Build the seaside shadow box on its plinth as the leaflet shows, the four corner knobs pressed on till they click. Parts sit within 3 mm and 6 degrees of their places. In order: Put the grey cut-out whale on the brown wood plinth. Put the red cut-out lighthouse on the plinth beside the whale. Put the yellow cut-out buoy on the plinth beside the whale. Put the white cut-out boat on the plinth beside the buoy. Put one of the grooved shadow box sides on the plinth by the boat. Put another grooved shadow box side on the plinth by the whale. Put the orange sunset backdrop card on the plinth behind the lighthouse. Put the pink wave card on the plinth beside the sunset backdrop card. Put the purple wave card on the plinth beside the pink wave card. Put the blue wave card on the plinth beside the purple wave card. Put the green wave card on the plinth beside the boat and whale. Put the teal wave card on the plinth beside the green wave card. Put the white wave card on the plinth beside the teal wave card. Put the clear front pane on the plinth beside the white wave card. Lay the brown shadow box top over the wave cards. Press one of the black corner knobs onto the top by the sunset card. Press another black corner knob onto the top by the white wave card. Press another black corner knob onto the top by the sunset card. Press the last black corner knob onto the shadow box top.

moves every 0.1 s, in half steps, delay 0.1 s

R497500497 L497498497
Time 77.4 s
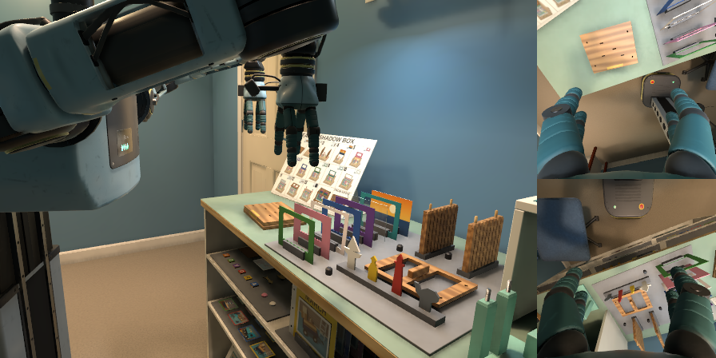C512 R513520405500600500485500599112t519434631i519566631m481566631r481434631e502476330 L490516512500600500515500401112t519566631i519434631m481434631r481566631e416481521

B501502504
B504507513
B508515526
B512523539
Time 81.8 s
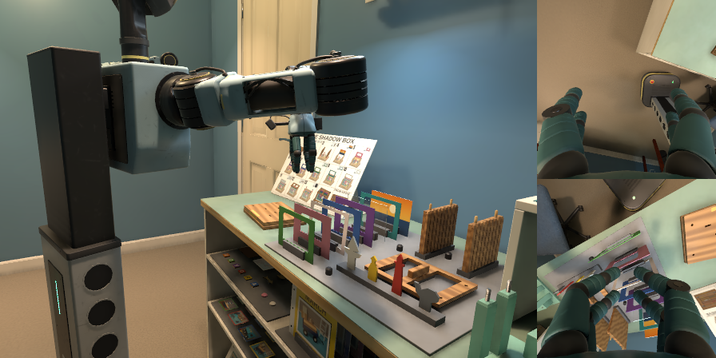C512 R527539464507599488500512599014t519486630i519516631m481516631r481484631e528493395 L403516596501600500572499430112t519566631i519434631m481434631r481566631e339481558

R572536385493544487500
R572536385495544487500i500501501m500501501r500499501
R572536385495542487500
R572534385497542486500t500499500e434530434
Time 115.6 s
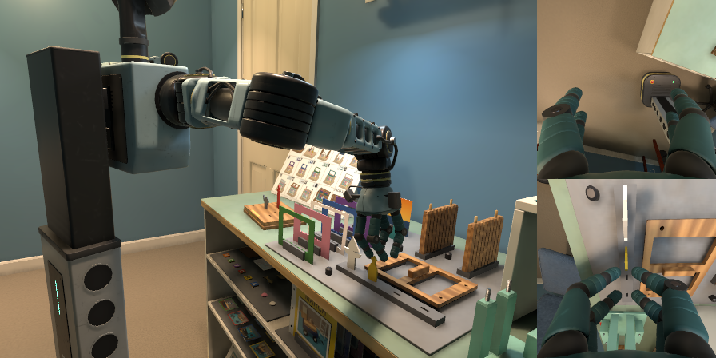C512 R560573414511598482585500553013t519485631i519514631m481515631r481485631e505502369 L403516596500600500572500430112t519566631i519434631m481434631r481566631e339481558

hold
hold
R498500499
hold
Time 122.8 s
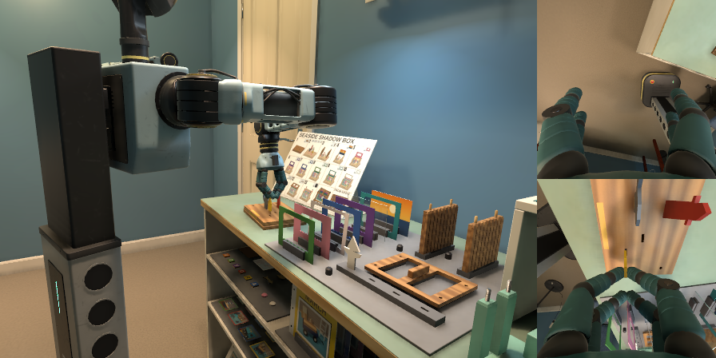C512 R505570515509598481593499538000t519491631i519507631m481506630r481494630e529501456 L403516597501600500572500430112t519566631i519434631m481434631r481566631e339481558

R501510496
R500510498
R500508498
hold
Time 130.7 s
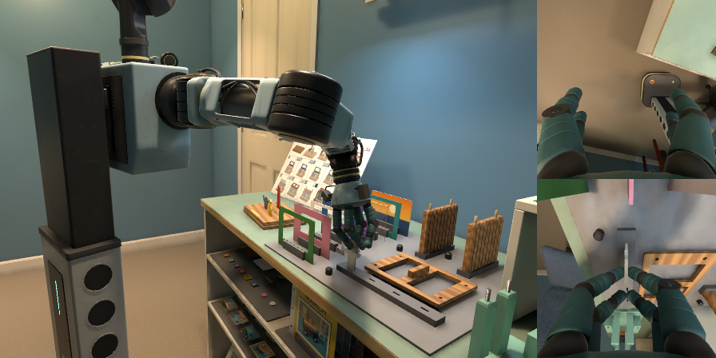C512 R552572428518594471585500553001t519492632i519509632m481507632r481493632e514500375 L403516596500600500572500430112t519566631i519434631m481434631r481566631e339481558

Rt500506497i500489494m500491495r500509495
hold
Rt500508497m500491496r500509496
hold
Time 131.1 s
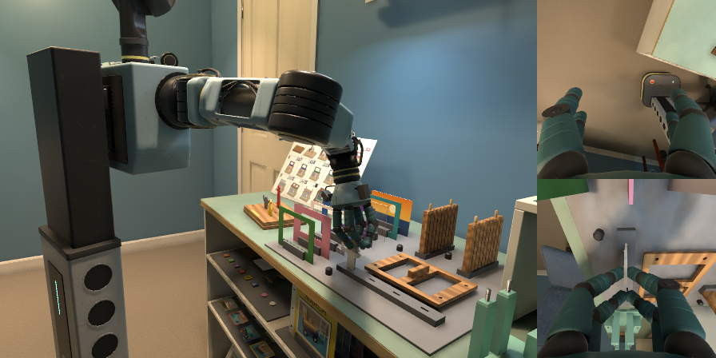C512 R552572428518594471585500553000t519491631i519507631m481506631r481494630e514501375 L403516596500600500572500430112t519566631i519434631m481434631r481566631e339481558

Rt500507497
hold
hold
R500496500
R498490500
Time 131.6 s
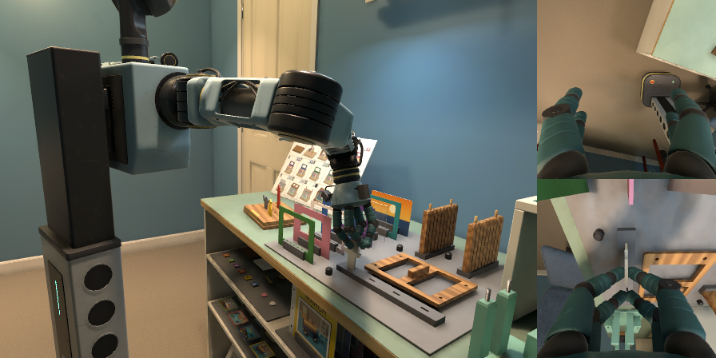C512 R552572428518594471585500553000t519492631i519508631m481506631r481494630e514501375 L403516596500600500572500430112t519566631i519434631m481434631r481566631e339481558

R495472505
R493452512
R489426523
R484406535500502500500
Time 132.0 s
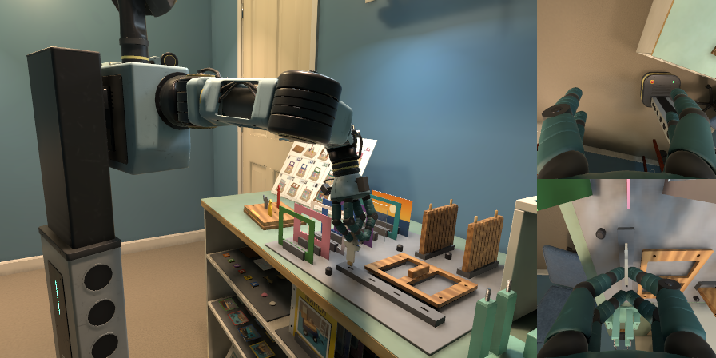C512 R551567429518594471585500553000t519492631i519508631m481506631r481494630e514500375 L403516596500600500572500430112t519566631i519434631m481434631r481566631e339481558

R477392549
R473388558500504500500
R468400570500504500500
R464420579500506500500
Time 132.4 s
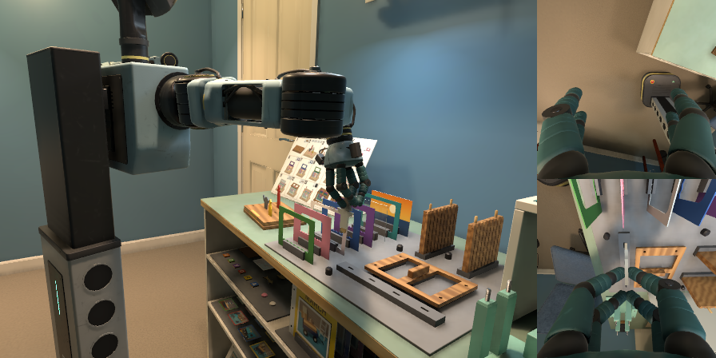C512 R547547439518594471586500551000t519492631i519508631m481506631r481494630e519498381 L403516596500600500572500430112t519566631i519434631m481434631r481566631e339481558

R457454593e560470584 Le500500500
R452482605500506500500
R448510614498506500500
R445528619500508500500
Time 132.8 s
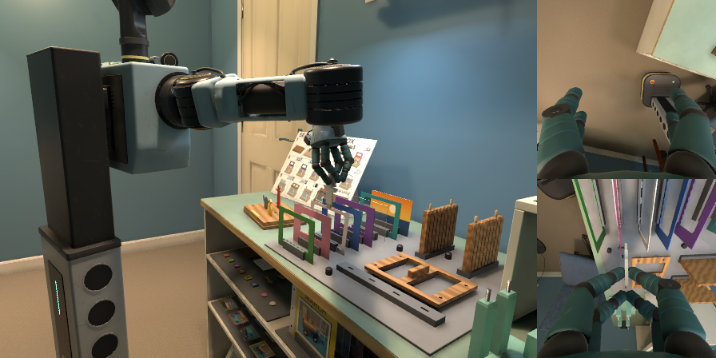C512 R539542456517594470587500549000t519492631i519508631m481506631r481494630e529493396 L403516596500600500572500430112t519566631i519434631m481434631r481566631e339481558

R444540621
R442544624502506501500
R442544624502506501500e520498639
R442546624502508501500e508500640
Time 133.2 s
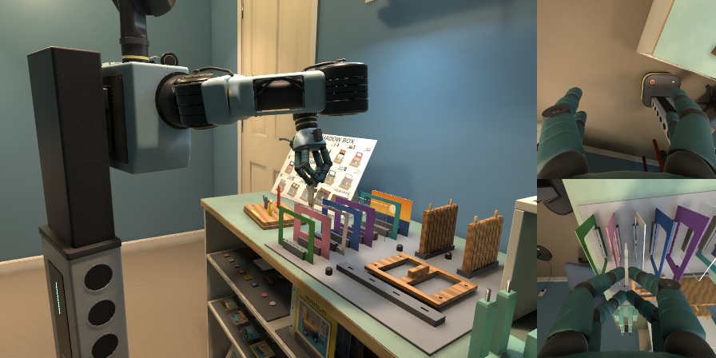C512 R530549477516594469589500545000t519492631i519508631m481506631r481494630e535492419 L403516596500600500572500430112t519566631i519434631m481434631r481566631e339481558

R442546624
R442546624502506500500
R442546624504506499500
R442546622504506499500
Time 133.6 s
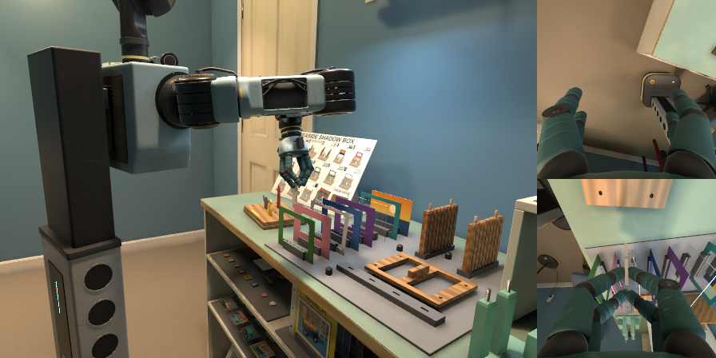C512 R522555496514593467591501542000t519492631i519508631m481506631r481494630e535493438 L403516596500600500572500430112t519566631i519434631m481434631r481566631e339481558

R445544617504506499500
R450540607504506499500e447522610
R458534589
R467526566504502501500
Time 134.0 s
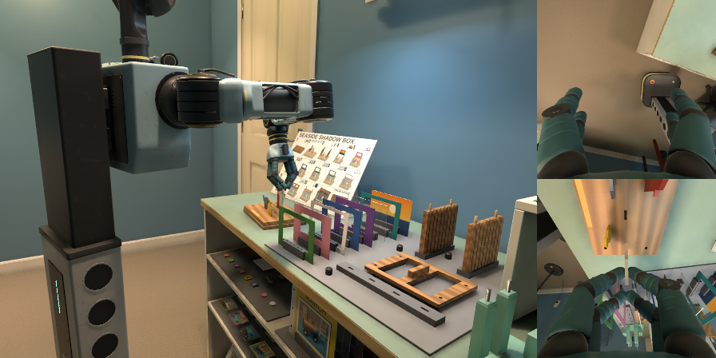C512 R513562516513593467592500539000t519492631i519508631m481506631r481494630e527497459 L403516597500600500572500430112t519566631i519434631m481434631r481566631e339481558

R479516540
R489510521
R496504507502500500500
R499502502
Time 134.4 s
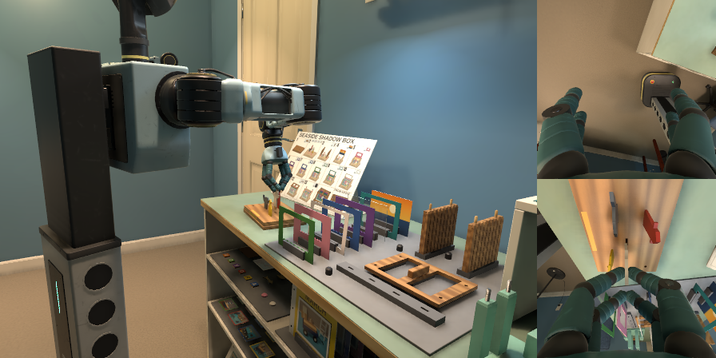C512 R509565523513594468593501538000t519492631i519508631m481506631r481494630e522499468 L403516597500600500572500430112t519566631i519434631m481434631r481566631e339481558

hold
hold
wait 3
R501498496
hold
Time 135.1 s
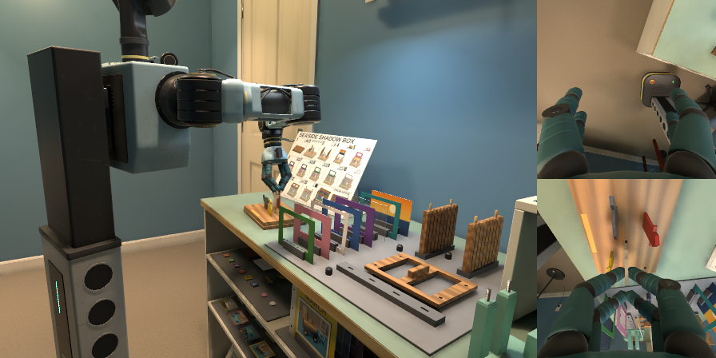C512 R509566524513594468593500538000t519492631i519508631m481506631r481494630e521500468 L403516597501600500572500430112t519566631i519434631m481434631r481566631e339481558

R501498496
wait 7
R499502496
R499504496500500498500
R499508496
R499510496
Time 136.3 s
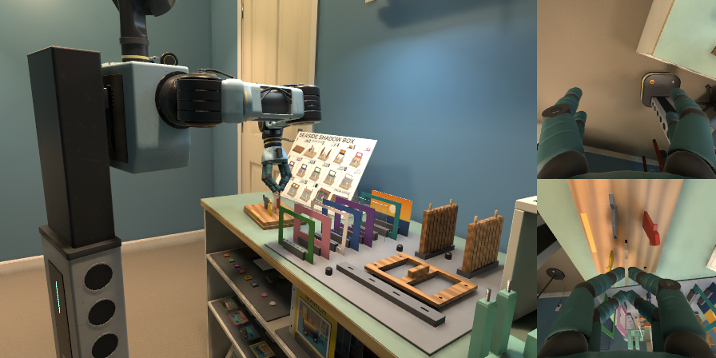C512 R509566524513594468593500538000t519492631i519508631m481506631r481494630e521500468 L403516597501600500572500430112t519566631i519434631m481434631r481566631e339481558

R499512496501500498500
R501512496
R501510498
R501508498
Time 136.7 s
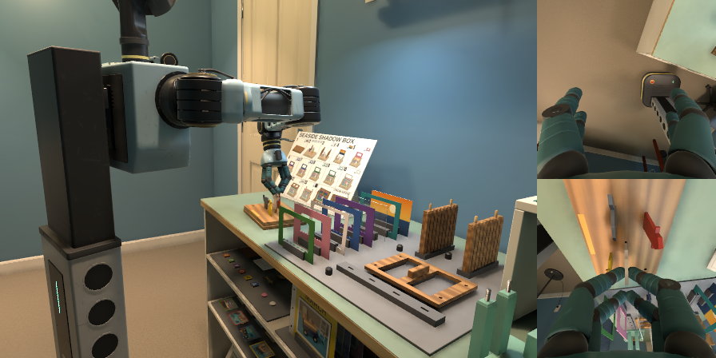C512 R509568523515594468592498538000t519492631i519508631m481506631r481494630e521501468 L403516597501600500572500430112t519566631i519434631m481434631r481566631e339481558

R500506498
R499506496
hold
hold
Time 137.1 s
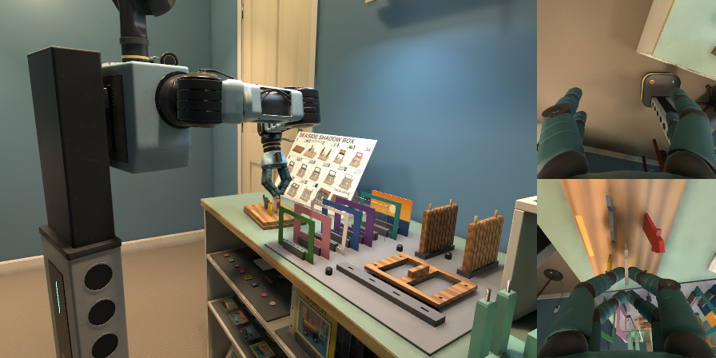C512 R509569524515594468592498538000t519492631i519508631m481506631r481494630e521501469 L403516597501600500572500430112t519566631i519434631m481434631r481566631e339481558

hold
R500502498
R500504498
R500506498
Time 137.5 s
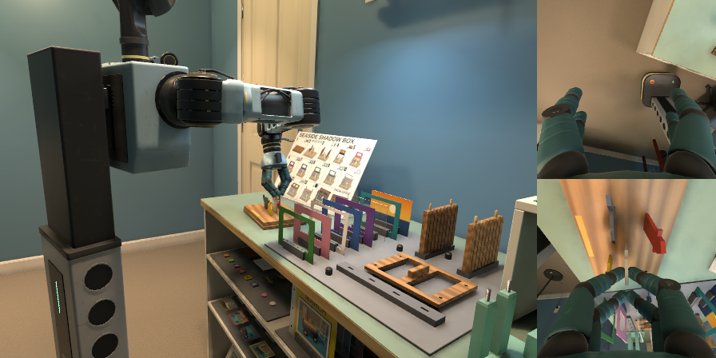C512 R509570524515594468592498538000t519492631i519508631m481506631r481494630e521502469 L403516597501600500572500430112t519566631i519434631m481434631r481566631e339481558

R501506498
hold
hold
R499500496
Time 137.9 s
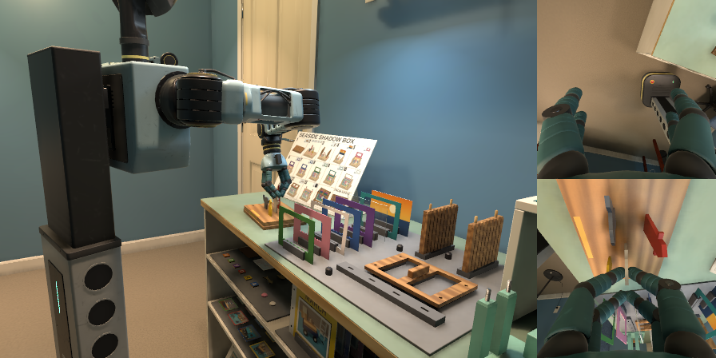C512 R509571524515594468593498538000t519492631i519508631m481506631r481494630e521502469 L403516597501600500572500430112t519566631i519434631m481434631r481566631e339481558

hold
hold
Rt500504498i500491496m500493497r500506497
Rt500501499i500497499m500498499r500502499
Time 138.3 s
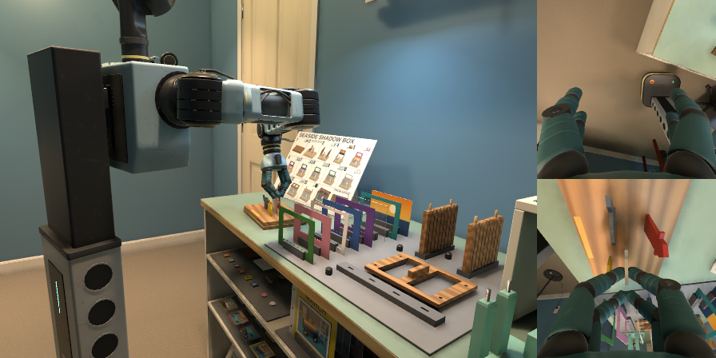C512 R509571523515594468592498538000t519492631i519508631m481506631r481494630e521502469 L403516597501600500572500430112t519566631i519434631m481434631r481566631e339481558

Rt500499500i500501500m500501500r500499500
Rt500497500i500504500m500503500r500497500
Rt500495500i500505500m500505500r500495500
Rt500494500i500507499m500507500r500494500
Rt500496500i500504500
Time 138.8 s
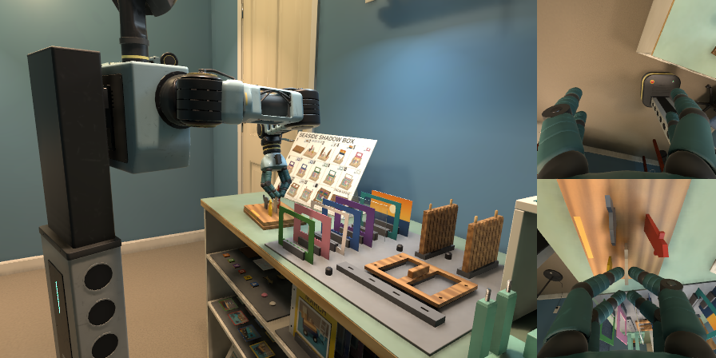C512 R509571523515594468592498538006t519489631i519511631m481508631r481491631e521502469 L403516597501600500572500430112t519566631i519434631m481434631r481566631e339481558

Rm500504500
Rr500498500
hold
hold
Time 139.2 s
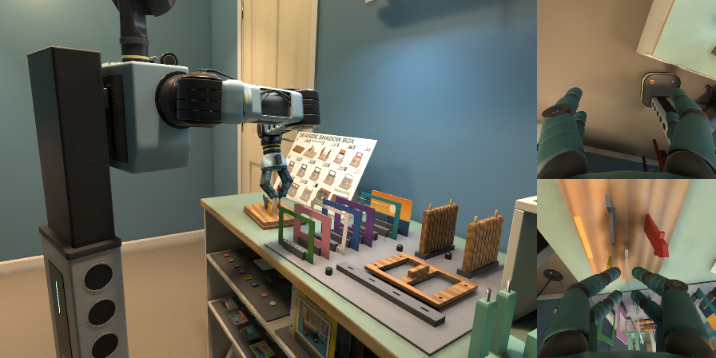C512 R509571523515594468592498538014t519485631i519515631m481514631r481486631e521502469 L403516597501600500572500430112t519566631i519434631m481434631r481566631e339481558

R501494498
R501486498
R500472498
R499460496
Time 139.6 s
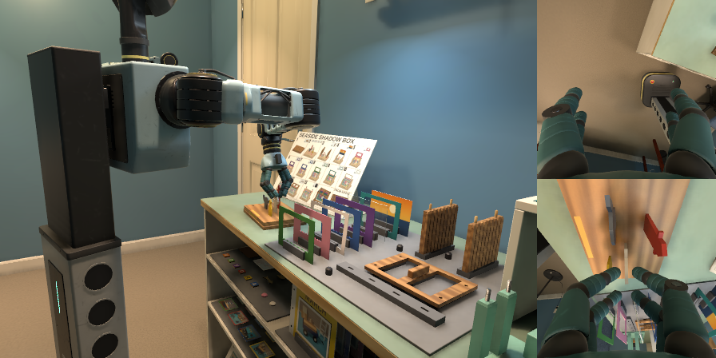C512 R509570524515594468592498538014t519485631i519515631m481514631r481485631e521502468 L403516597501600500572500430112t519566631i519434631m481434631r481566631e339481558

R499452496
R499454496
R500464498
R501476498
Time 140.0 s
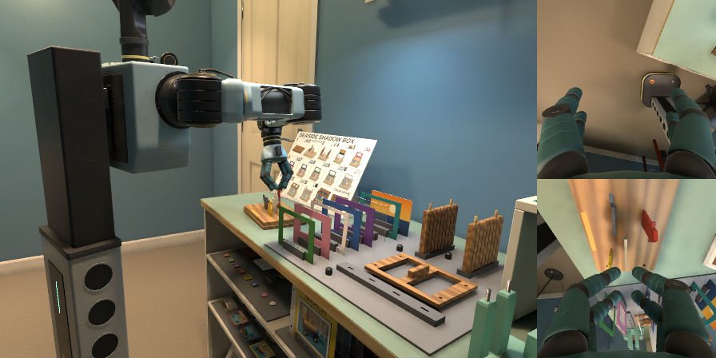C512 R509563523515594469592498538014t519485631i519515631m481514631r481485631e522499468 L403516597501600500572500430112t519566631i519434631m481434631r481566631e339481558

R501488498
hold
hold
hold
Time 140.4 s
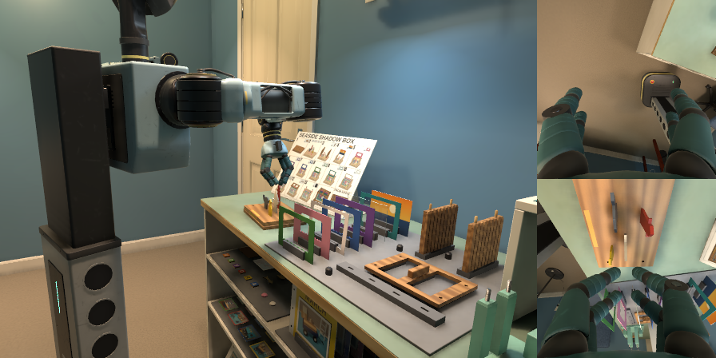C512 R509560524515594468592498538014t519485631i519515631m481514631r481485631e522498468 L403516597500600500572500430112t519566631i519434631m481434631r481566631e339481558

B499499503
B497496511
B493491524
B490486537
B487482549
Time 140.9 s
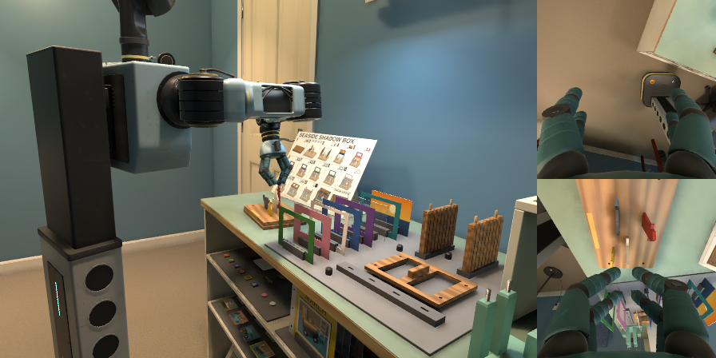C512 R507560525515594469591499541014t519485631i519515631m481514631r481485631e522498469 L399517595500600500574499433112t519566631i519434631m481434631r481566631e336481554

B485478559
B482474568
B481472575
B480470579
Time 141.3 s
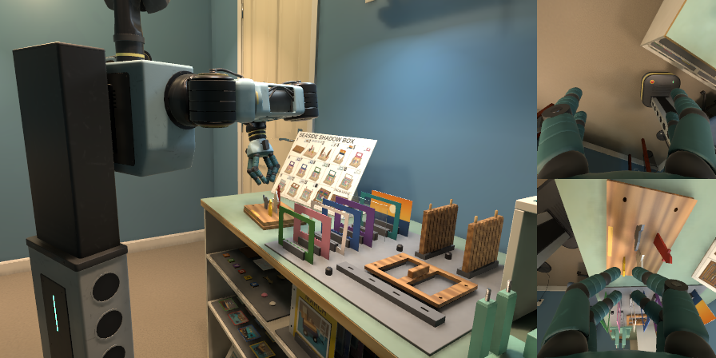C512 R497560529520594472583498555014t519485631i519515631m481514631r481485631e520498476 L378516580501600500584499446112t519566631i519434631m481434631r481566631e323481530

B479469581
B479469581
B480471578
B481472573
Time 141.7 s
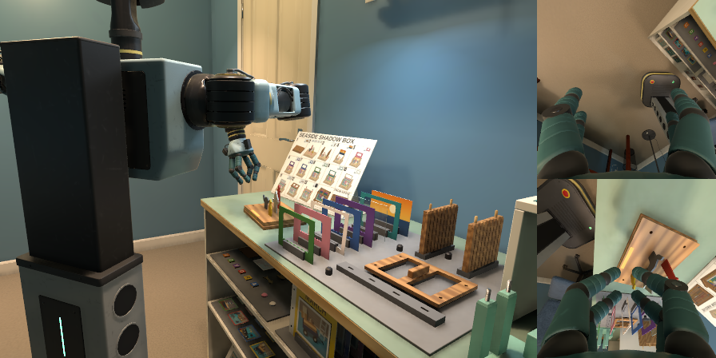C512 R480560531527594478567498575014t519485631i519515631m481514631r481485631e515498488 L352516550501600500595499469112t519566631i519434631m481434631r481566631e311481484

B483475567
B485478558
B488483548
B490487536
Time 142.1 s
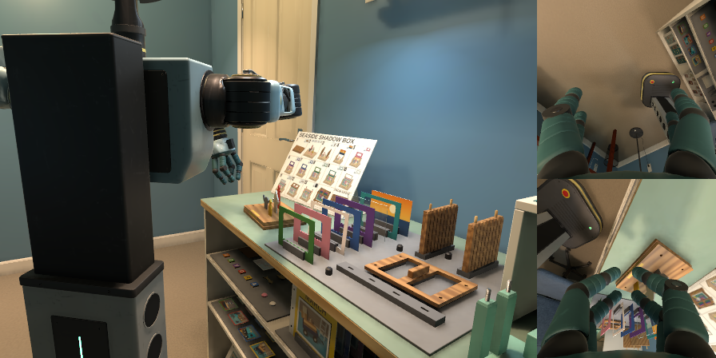C512 R467560531530594483552498585014t519485631i519515631m481514631r481485631e510498494 L338516526501600500599499487112t519566631i519434631m481434631r481566631e310481455

B494492523
hold
hold
hold
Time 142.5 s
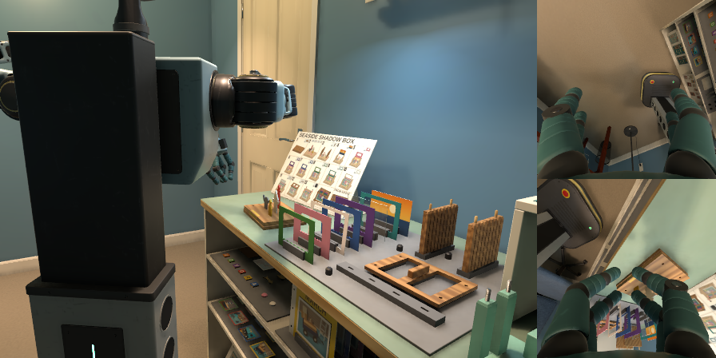C512 R463560530531594485547498588014t519485631i519515631m481514631r481485631e508498495 L335516518501600500600499492112t519566631i519434631m481434631r481566631e310481448

R505498497t500495500i500505499m500505500r500495500 B500500501
R512496491502504500500
R527496485504508501500i500504500
R543496481506516500500t500499500
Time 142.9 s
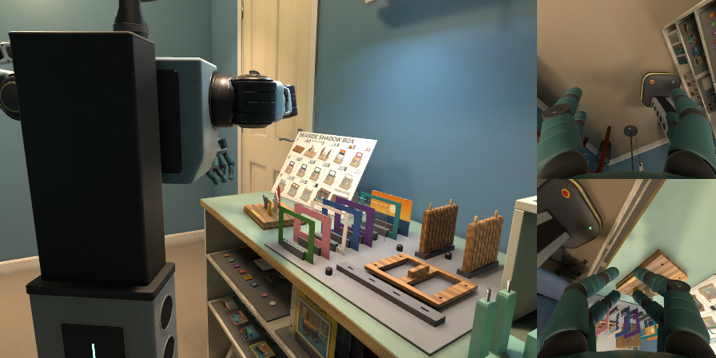C512 R464560530531594485548498588022t519481631i519519631m481518631r481482631e510497495 L334516518501600500600499492112t519566631i519434631m481434631r481566631e310481448

R567494473508524500500
R588492464513532501500
R606490455515538501500
R617490448515542501500e612490435
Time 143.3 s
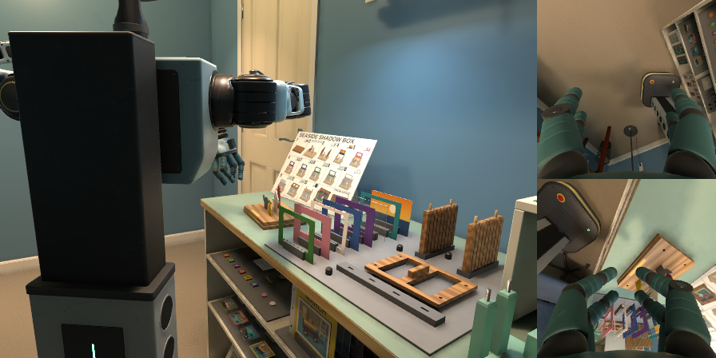C512 R475559526529595487560493580023t519480631i519520631m481519631r481481631e525497489 L334517518501600500600499492112t519566631i519434631m481434631r481566631e310481448

R623490447513544501500e609490424
R623490447513544501500e604490412
R623490449513544501500
R623490449513546501500
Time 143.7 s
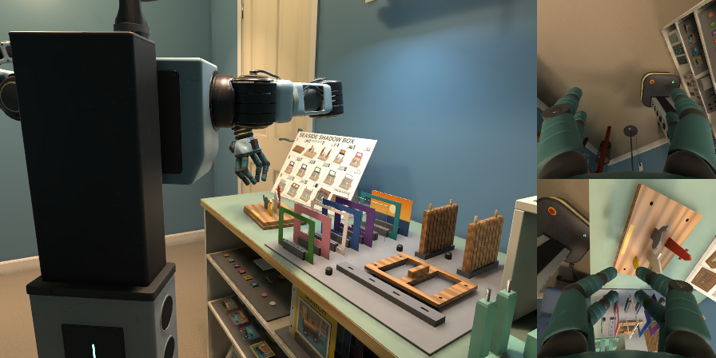C512 R493558518525596488576488564023t519480631i519520631m481519631r481481631e540495479 L335516518501600500600499492112t519566631i519434631m481434631r481566631e310481448

R623490449513546501500
R623490447513546501500
R625490446513546501500
R625490446511546501500
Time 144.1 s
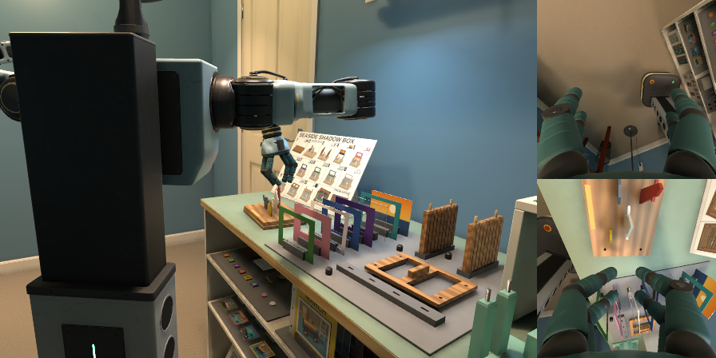C512 R514556510521597491590484540023t519480631i519520631m481519631r481481631e554496459 L335516518501600500600499492112t519566631i519434631m481434631r481566631e310481448

R625490448511546501500
R623490449511546501500
R623490449509546502500
R623490447509546502500
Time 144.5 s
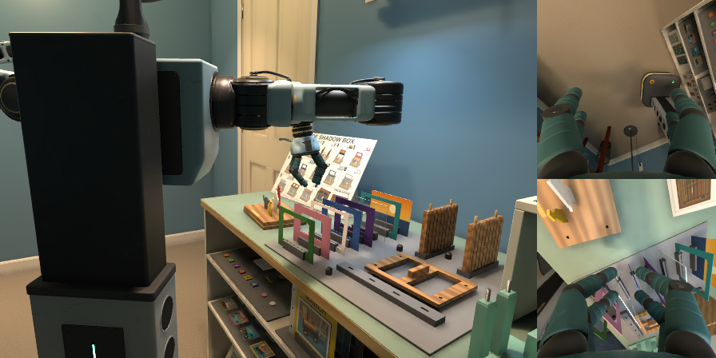C512 R535554501517598492598484514023t519480631i519520631m481519631r481481631e561498438 L335516518501600500600499492112t519566631i519434631m481434631r481566631e310481448

R623490447509546502500
R623490447509546502500
R623490449509546504500
R623490449509546504500e489510439 Le500496500
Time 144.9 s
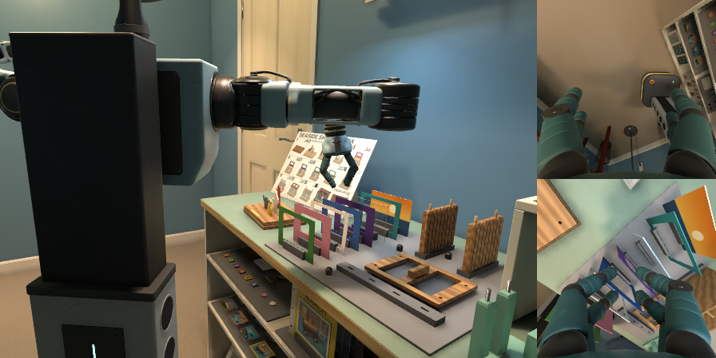C512 R558553491512599494598487482023t519480631i519520631m481519631r481480631e561499417 L335516518500600500600500492112t519566631i519434631m481434631r481566631e310481448

R623490449507548502500e489510449
R621490449507546502500e491510463
R621490449507546502500e494506477
R621490449507546504500e497504486
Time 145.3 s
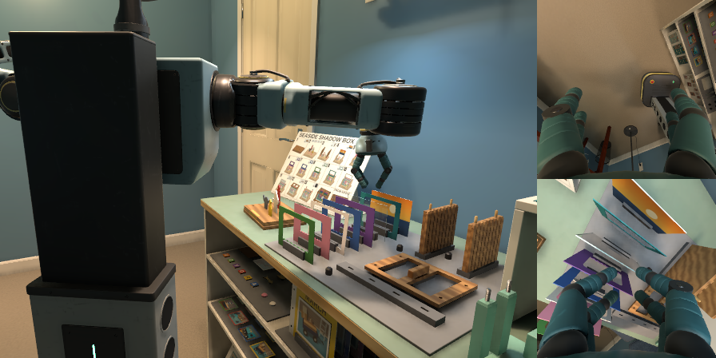C512 R577551484508600496591491459023t519480631i519520631m481519631r481480631e560501411 L335516518500600500600500492112t519566631i519434631m481434631r481566631e310481448

R623490449505546505500e497502495
R621490449505546503500e502500508
R619494450505546503500
R614500451505544503500
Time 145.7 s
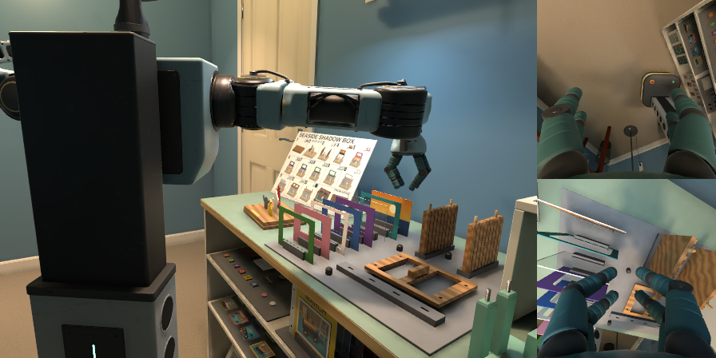C512 R597549476503600498576496436023t519480631i519520631m481519631r481480631e559501410 L335516518500600500600500492112t519566631i519434631m481434631r481566631e310480448

R600510457503540503500
R586520464502532501500
R562530474500524500500
R541534482501516498500
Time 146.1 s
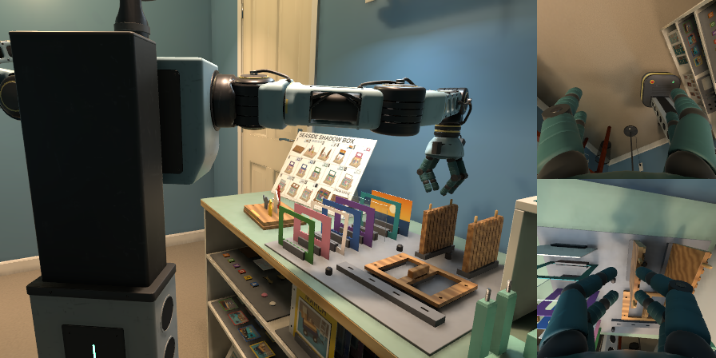C512 R617552467499600500557500418023t519480631i519520631m481519631r481480631e561500417 L335516518500600500600500492112t519566631i519434631m481434631r481566631e310480448

R520526491
R511518495501504498500
hold
hold
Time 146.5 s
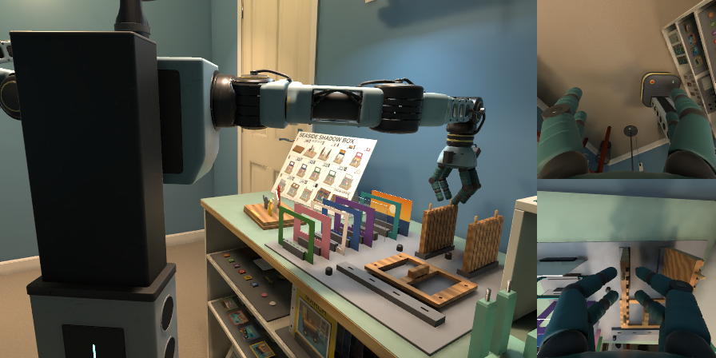C512 R621556466500600500552500415023t519480631i519520631m481519631r481480631e561500418 L335516518500600500600500492112t519566631i519434631m481434631r481566631e310481448

hold
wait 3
R497498497
R495498497
hold
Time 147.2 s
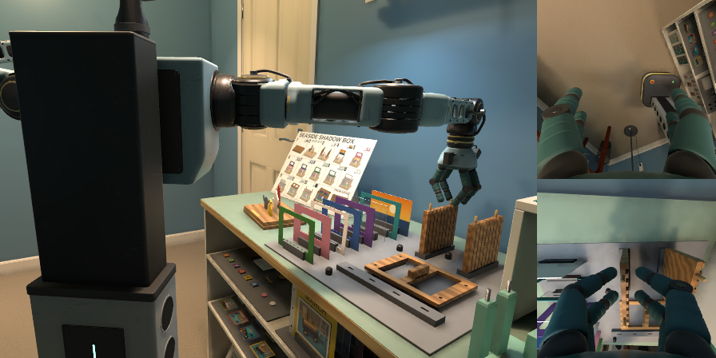C512 R621557466500600500552500415023t519480631i519520631m481519631r481480631e561500418 L335516518500600500600500492112t519566631i519434631m481434631r481566631e310481448

hold
hold
R496504499
R496512499
R494524500498498500500
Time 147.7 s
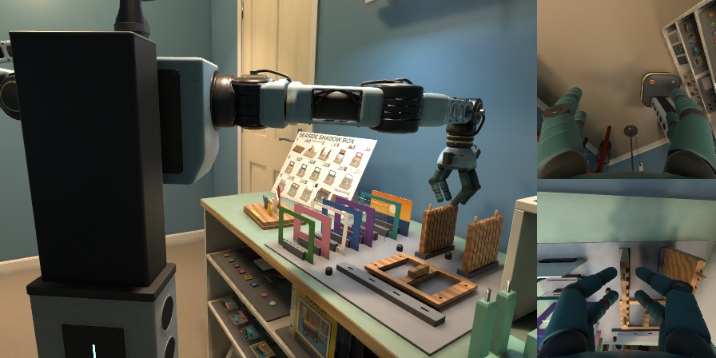C512 R621557466500600500552500415023t519480631i519520631m481519631r481480631e561500418 L335516518500600500600500492112t519566631i519434631m481434631r481566631e310480448

R494532500
R496530501
R498522500
hold
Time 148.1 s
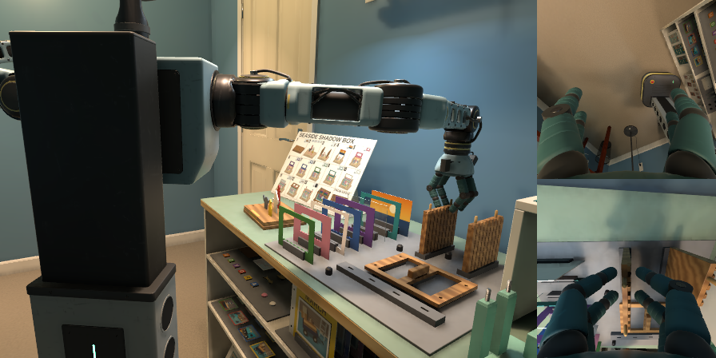C512 R620562466500600499553499415023t519480631i519520631m481519631r481480631e561500418 L335516518500600500600500492112t519566631i519434631m481434631r481566631e310481448

hold
hold
hold
Rt500505500i500495500m500496500r500504500
hold
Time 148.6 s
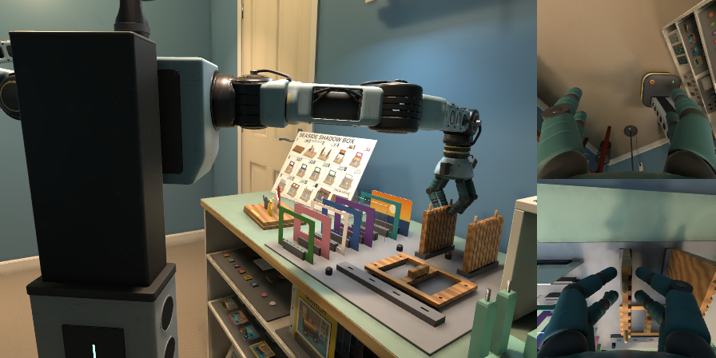C512 R620563466500600499553500415023t519481631i519520631m481519631r481481631e561500418 L335516518500600500600500492112t519566631i519434631m481434631r481566631e310481448

Rt500505500i500495500m500496500r500504500
Rt500505500i500495500m500496500r500504500
Rt500505500i500495500m500496500r500504500
Rt500505500i500495500m500496500r500504500
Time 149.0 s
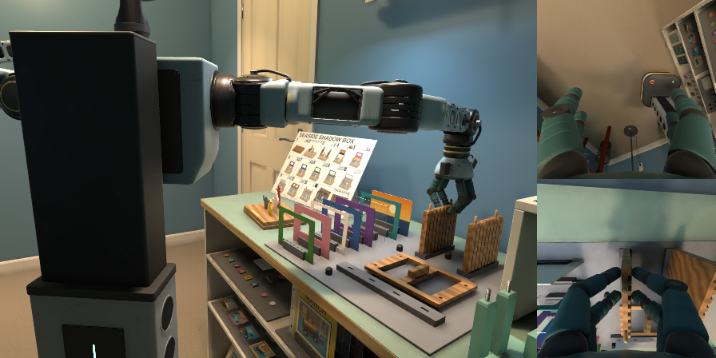C512 R620563466500600499553500415011t519487631i519514631m481514631r481485631e561500418 L335516518500600500600500492112t519566631i519434631m481434631r481566631e310481448

Rt500499500i500500499m500501500r500504500
Rt500502499i500497499m500498499r500501500
R498500499t500506497i500490496m500492497r500506497
Rt500510496i500484494m500485494r500511495
Rt500512495i500481492m500483493r500515493
Ri500482492
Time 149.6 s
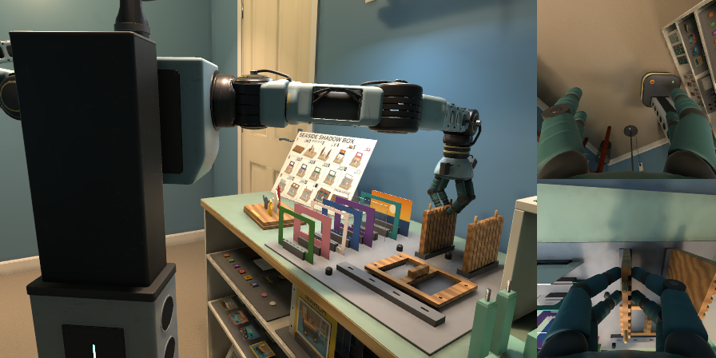C512 R620563466500600499553500415008t519488631i519512631m481512631r481488630e561500418 L335516518500600500600500492112t519566631i519434631m481434631r481566631e310481448

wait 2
R498494499
R496488499
R492474500500494500500
R483460504500488500500
